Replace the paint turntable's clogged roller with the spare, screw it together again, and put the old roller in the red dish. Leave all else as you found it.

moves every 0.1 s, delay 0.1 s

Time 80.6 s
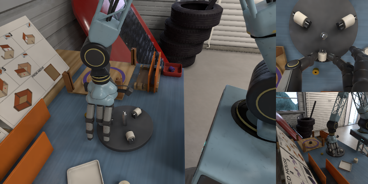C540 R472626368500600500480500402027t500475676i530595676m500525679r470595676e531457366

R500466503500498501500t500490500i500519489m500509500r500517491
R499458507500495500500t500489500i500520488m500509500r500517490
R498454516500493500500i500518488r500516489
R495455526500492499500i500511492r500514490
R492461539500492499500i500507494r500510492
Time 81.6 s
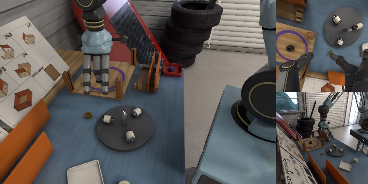C540 R466594398500600499502499400052t500461676i530625657m500536679r470625657e551450370

R489500558501492500500e490514528
R489501558501491500500e490516528
R488503557501491500500
R490508556500492500500
R491520550501492501500
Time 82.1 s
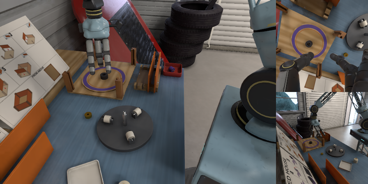C540 R460594428500600499518499402052t500461676i530625657m500536679r470625657e546458385

R492533542501492501500
R494544528501492501500
R496549516501493500500
R499542506501495500500
R499530500501497501500
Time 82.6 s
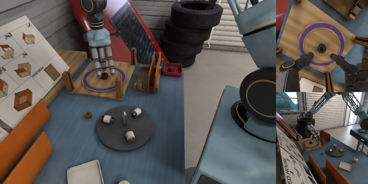C540 R457614444501600499531499405052t500461676i530625657m500536679r470625657e539471402

R500515498
hold
R500500499
hold
hold
hold
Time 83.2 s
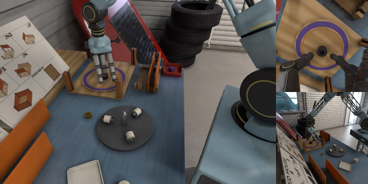C540 R457619444500600500532500405052t500461676i530625657m500536679r470625657e537475405

hold
R501508500
R501516500
R501518500
R500514500
R501509500
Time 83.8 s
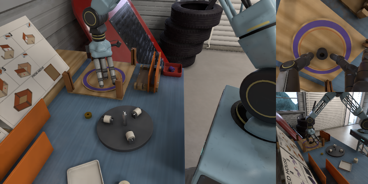C540 R458625444500600500532500405052t500461676i530625657m500536679r470625657e535477407

R500506500
R500503500
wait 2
Rt500503500m500497500
Rt500506500m500494500
hold
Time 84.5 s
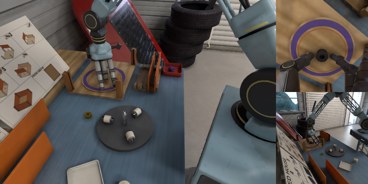C540 R458627444500600500532500405051t500462676i530625657m500536679r470625657e534478407

Rt500506500m500494500
Rt500506500m500494500
Rt500506500m500494500
Rt500504499m500494498
Rt500510496i500495504m500483494r500495504
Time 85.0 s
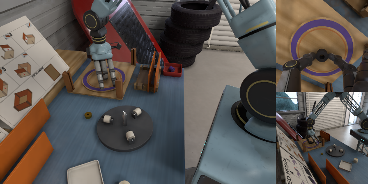C540 R458627444500600500532500405037t500469677i530625657m500529679r470625657e534478407

Rt500517493i500493506m500473489r500493506
Rt500520493i500493506m500470488r500493506
R500498500i500492506m500470488r500492506
R500488500i500492506r500492506
R500475500i500492506r500492506
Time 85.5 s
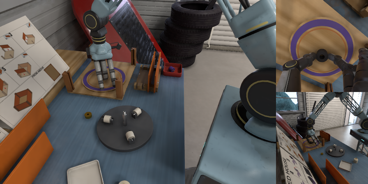C540 R458627444500600500532500405034t500471676i530615665m500527678r470615665e534478408

R501459499i500492505r500492505
R502448497i500492505r500492505
R502443494i500494504r500493504
R503446491i500493504r500493504
R506458485i500496502
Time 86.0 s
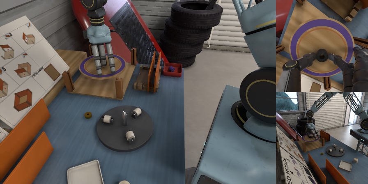C540 R458604442499600500532501405034t500471676i530604672m500527678r470603672e542469400

R509473477
R513487465i500498501r500497501
R517495456
R520499450
R521499448i500498500r500497501
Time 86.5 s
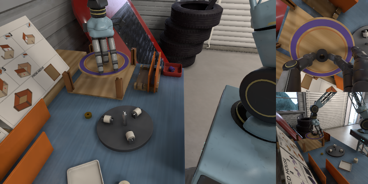C540 R465594426499600500532501405034t500471676i530599675m500527678r470597675e550458388

R521499447
R521499446i500498501
R522499446i500498501
R522500447499499499500
R521499446
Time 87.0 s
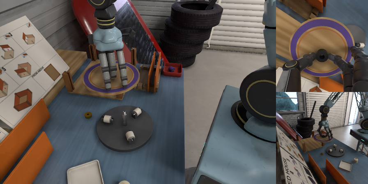C540 R476594398499600501532501405034t500471676i530596676m500527678r470595676e557449371

R521499447
R521499447
R521501449
R517509457
R513517468
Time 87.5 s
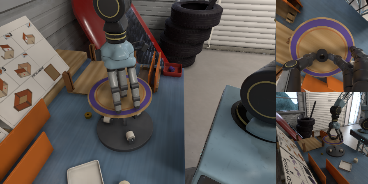C540 R486595371500600501533501406034t500471675i530595676m500527678r470595676e565443354

R506523483
R502522493
R501514498
R501505499
hold
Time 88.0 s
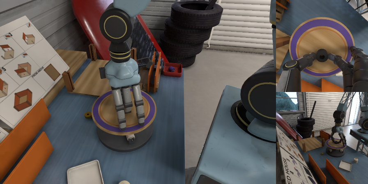C540 R489604365500600500533500406034t500471675i530595676m500527678r470595676e560444356

hold
hold
R499504501
R499509501
R499512501
R501511500
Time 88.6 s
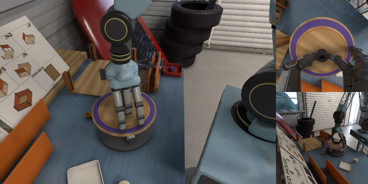C540 R489606365500600500533500406034t500471675i530595676m500527678r470595676e559445358

R501511499
R500511500
R500511500
R500511500
R500511500
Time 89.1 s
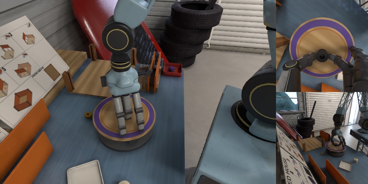C540 R489612365500600500533500406034t500471675i530595676m500527678r470595676e553447362

R500511500
R500509500
R500506500
hold
hold
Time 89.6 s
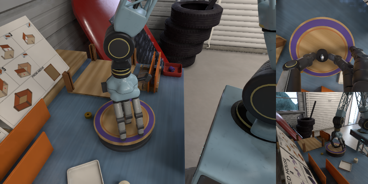C540 R489618365500600500533500406034t500471675i530595676m500527678r470595676e548449364

hold
R501501501t500514496m500477492
Rt500505499m500492498
Rt500499500m500500501
R500500500m500501500
Rt500499500
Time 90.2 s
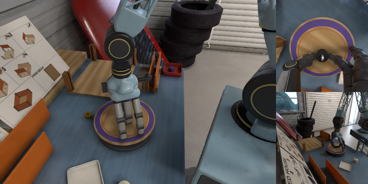C540 R489618365500600500533500406037t500469676i530595676m500529679r470595676e549449364

Rt500499500
Rt500497500m500502500
R500499500t500494500i500510495m500505500r500510495
R500490500t500494500i500518490m500506500r500519489
R500480500t500497500i500519489m500504500r500520488
R499474501500501500500i500516489m500501500r500518488
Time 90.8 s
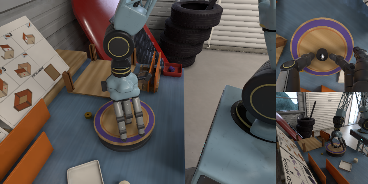C540 R489615365500600500533500406048t500463676i530608670m500535678r470608669e550449364

R494474502500503500500i500512491r500511492
R480481507500507500500i500508493r500507494
R465490513500511500500i500505496
R452499518500514499500i500502498r500505496
R447505519500515500500i500504496r500503497
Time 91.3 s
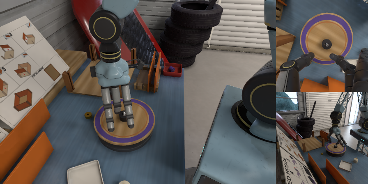C540 R479606368500600500522500402049t500463676i530621660m500535678r470620661e554447361

R446510519500516500500r500504497
R448515519500516501500
R455525516500516501500i500503497
R465533512501514501500
R480533507501510501500
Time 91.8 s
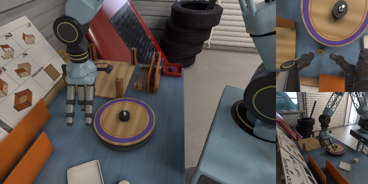C540 R453614378501600499493499400049t500463676i530621660m500535678r470624657e533458372

R492526503501505501500i500503497
R500514500
R501505499
R501501500500500501500i500503497
hold
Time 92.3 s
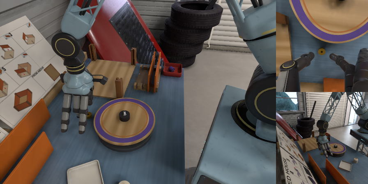C540 R450623379500600500486500401049t500463676i530620661m500535678r470624658e523465374

R500500500i500503497
Ri500503497
Ri500503497
Ri500503497
hold
Ri500505496
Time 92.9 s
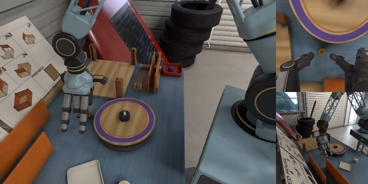C540 R450623379500600500486500401049t500463676i530616664m500535678r470624658e523465375

R500501500t500502500i500509492m500498500
R501508500t500501500m500499500
R501515501t500506499i500504496m500491498r500499500
R501518501t500501500i500505496m500498500r500501499
R500515500t500503499m500496499
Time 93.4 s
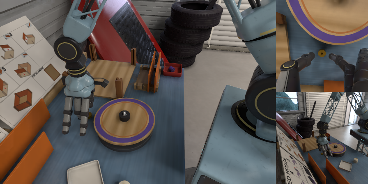C540 R450628379500600500486500401041t500466676i530619662m500530677r470622660e522466375

R500510499t500509498i500502498m500487497r500501499
R500506500t500501500i500503497m500498500r500503497
R500503500t500499501i500504496m500504501r500504497
Ri500505496m500508502
Rm500504501r500503497
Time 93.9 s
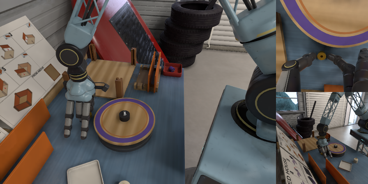C540 R450632379500600500486500401036t500469675i530621661m500528677r470623659e518469376

Rr500501499
Rt500501500m500499500
Rt500505500m500495500
hold
Rt500505500m500495500
Rt500505500m500495500
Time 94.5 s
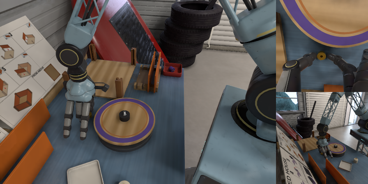C540 R450632379500600500486500401032t500471676i530625657m500527678r470625657e518469376

Rt500505500m500495500
Rt500499500m500499500
Rt500502499i500499501m500496498r500499501
Rt500505498i500496504m500491497r500494505
R500498500t500508497i500493506m500489496r500493506
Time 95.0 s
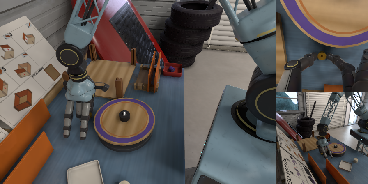C540 R450632379500600500486500401027t500473676i530625657m500523678r470625657e518469376

R501489500i500492507r500492506
R502477500t500508498i500492506r500492506
R507463498i500492506r500492506
R514455495500497500500i500492506r500492505e533473485
R523458492500482499500i500492505m500489497r500492505e538473487
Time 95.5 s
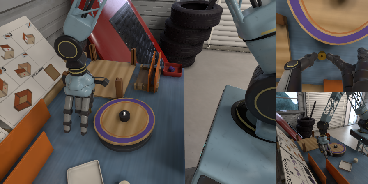C540 R451623379499600500486500401024t500475675i530613666m500522677r470613666e524464374

R529465489500465499500i500495503r500492505
R535476488500456499500r500492505
R538481487500454500500i500496502r500492505
R539487486500454499500
R538491487500455499500i500495503
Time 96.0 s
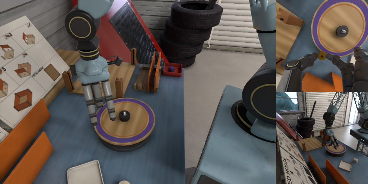C540 R466606373499600501542501409024t500475675i530605672m500523678r470601674e545452370

R538494487500456499500i500495502r500499500
R538497486499456499500
R536500487499458499500
R525507491499469499500i500496502r500498501
R513511495500481500500e502502510
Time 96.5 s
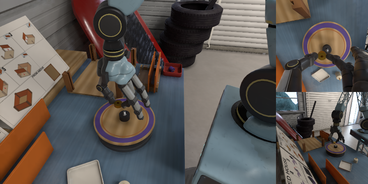C540 R486604366500600500594500467024t500475675i530598675m500523678r470598675e561446366

R504509498500491500500
hold
hold
R500500500499501499500
hold
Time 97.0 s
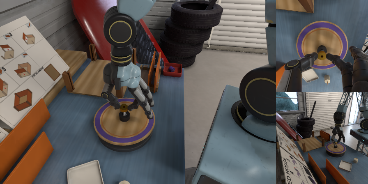C540 R489607365499600500599501484024t500475675i530595677m500523678r470596676e561447369

hold
hold
R500499500
hold
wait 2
R500503500
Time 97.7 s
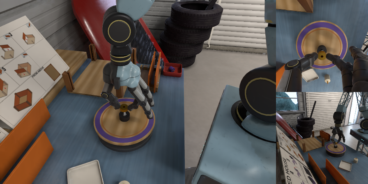C540 R489607365500600500599500484024t500475675i530595677m500523678r470596676e561447369

R501505500
R500506500
R500504500
R500502500501500501500
hold
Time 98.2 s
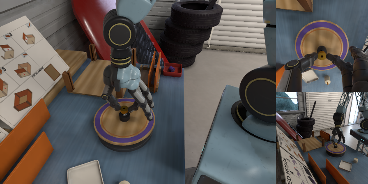C540 R489609365500600499599500484024t500475675i530595677m500523678r470596676e559448371

hold
hold
hold
R500502500
R500503500
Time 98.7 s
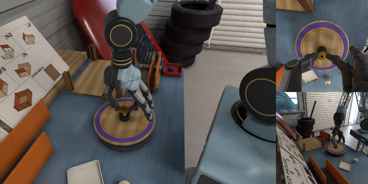C540 R489609365499600500599501484024t500475675i530595677m500523678r470596676e559448370

R500504500
R500503500500503500500
R500502500500521500500
R500501500500539500500
R500500500500549500500
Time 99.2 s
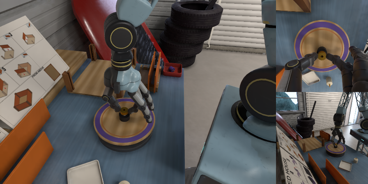C540 R489611365500600500596500473024t500475676i530595677m500523678r470596676e557448370

R500500500500550500500
R500500500500550500500
R500500500500550500500
R500500500500549500500
R500500500500549500500
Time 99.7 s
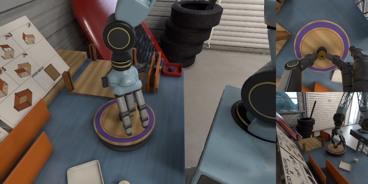C540 R489611365500600500539500408024t500475676i530595677m500523678r470596676e555446362

R500500500500549500500
R500500500500549500500
R500500500500548500500
R500500501500547500500
R500500501500547500500
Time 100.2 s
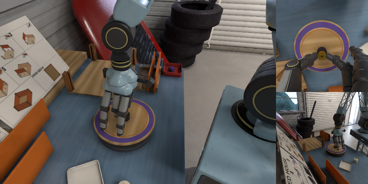C540 R489611365500600500454500411024t500475676i530595677m500523678r470596676e554446356

R500500500500547500500
R500500500500547500500
R500500501500547500500
R500500501500547500500
R500500501500547500500
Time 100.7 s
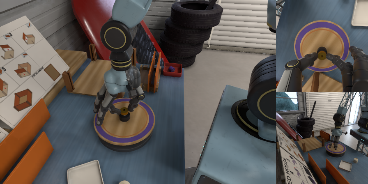C540 R489611365500600500403500476024t500475676i530595677m500523678r470596676e552445351

R500500500500548500500
R500500500500547500500
R500500501500547500500
R500500501500547500500
R500500501500548500500
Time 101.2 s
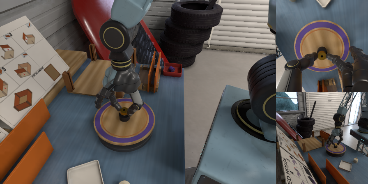C540 R489611365500600500418500557024t500475676i530595677m500523678r470596676e551445347

R501500500500547500500
R501500500500547500500
R501501500500547500500
R500501500500548500500
R500500500500548500500
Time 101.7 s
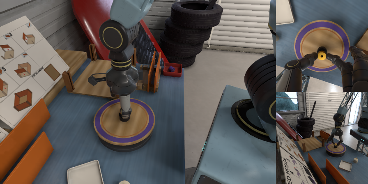C540 R489611365500600500489500599024t500475676i530595677m500522678r470596676e550445342

R501500500500547500500
R501501500500547500500
R500501500500547500500
R500500500500547500500
R500500500500547500500
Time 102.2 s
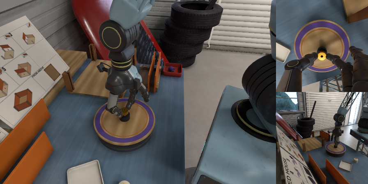C540 R489611365500600500568500573024t500475676i530595677m500522678r470596676e548445338

R500501500500547500500
R500501500500547500500
R500500500500548500500
R500500500500549500500
R500501500500543500500
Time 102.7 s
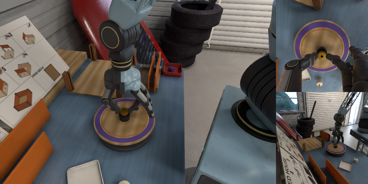C540 R489611365500600500600500497024t500475676i530595677m500522678r470596676e546446333

R500501500500525500500
R500500500500509500500
hold
hold
R500501500500500500500t500505499m500493498
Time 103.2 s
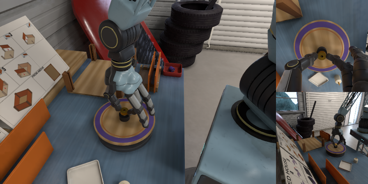C540 R489611365500600500590500457024t500475676i530595677m500522678r470596676e545446330

R500501500500501500500t500501500m500498500
Rt500499500m500501500
hold
R500501500500497500500t500499500m500501500
R500501500500491500500t500499500
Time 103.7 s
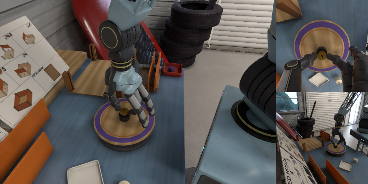C540 R489611365500600500590500457028t500473676i530595677m500524678r470596676e545446329

R500501500500475500500t500496500m500504500
R500500500500460500500t500496500
R500499501500452500500i500505497r500505497
R500499500500451500500i500517491r500516491
R500500500500451500500i500522486r500518489
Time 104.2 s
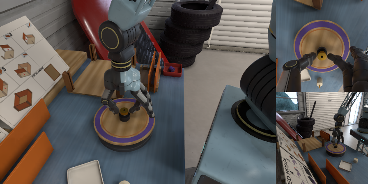C540 R489611365500600500599500514035t500470676i530597675m500528678r470598675e546446333

R500500500500452500500i500518488r500518488
R500500500500453500500i500513490r500514489
R500500500500453500500i500509493r500510492
R500500500500453500500r500506495
R501500500499453500500
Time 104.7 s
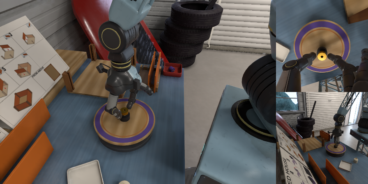C540 R489611365500600500553500585036t500469676i530622659m500528678r470622659e547446338

R501499500499454500500
R500500501500454500500i500501499r500501499
R500500500500453500500
R500500500500453500500
R500499500500453500500
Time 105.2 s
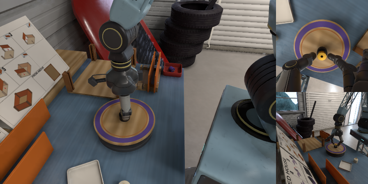C540 R489611365500600500472500596036t500469676i530624657m500528678r470624657e549445343

R500500500500454500500
R500500500500454500500
R500500500500453500500
R501500500500453500500
R500500500499453500500
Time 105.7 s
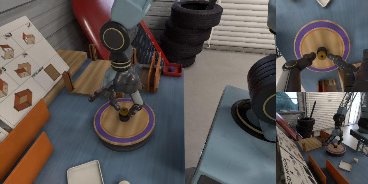C540 R489611365500600500409500542036t500469676i530624657m500528678r470625657e550445347

R500500501499454500500
R500500501500454500500
R500500500500453500500
R500500500500453500500
R500500500500453500500
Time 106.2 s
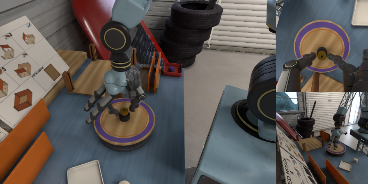C540 R489611365500600500408500460036t500469676i530624657m500528678r470625657e552445352

R501500500500452500500
R500500500500451500500
R500500501500451500500
R500500500500451500500
R500500500500451500500
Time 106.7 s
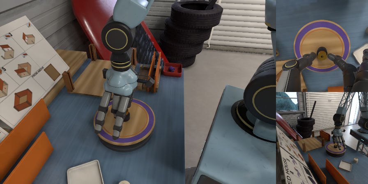C540 R489611365500600500472500404036t500469676i530624657m500528678r470625657e553446357

R500500500500451500500
R500500500500452500500
R500500500500452500500
R500500500500451500500
R500500500500451500500
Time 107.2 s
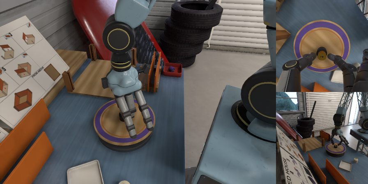C540 R489611365500600500556500417036t500469676i530624657m500528678r470625657e555447363

R500500500500451500500
R500500500500450500500
R500500500500460500500e504502511
R500500500500480500500
hold
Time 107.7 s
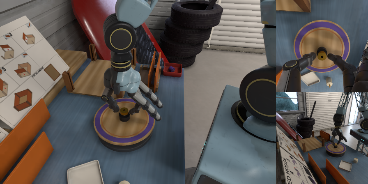C540 R489611365500600500599500483036t500469676i530624657m500528678r470625657e557449371

hold
hold
Rt500504500m500496500
Rt500506500m500495500
Rm500495500
